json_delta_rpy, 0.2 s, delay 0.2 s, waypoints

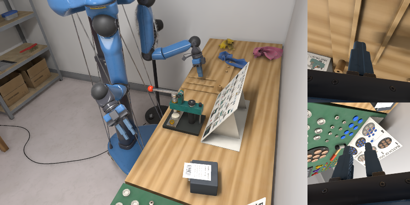R 320 -529 1020, 72 -33 -61, 64 66 39, 25. L 407 246 857, 24 -14 -96, 0 99 -14, 0. Base. Camera 757 -1090 1717, -38 69 -61, 91 41 -10

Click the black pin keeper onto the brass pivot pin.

{"right": {"position": {"x": -21.0, "y": -61.9, "z": 10.5}, "rotation": {"roll": -12.9, "pitch": 3.1, "yaw": -13.9}}, "left": {"position": {"x": 1.3, "y": 25.5, "z": -15.1}, "rotation": {"roll": 7.5, "pitch": -1.2, "yaw": 0.6}}}
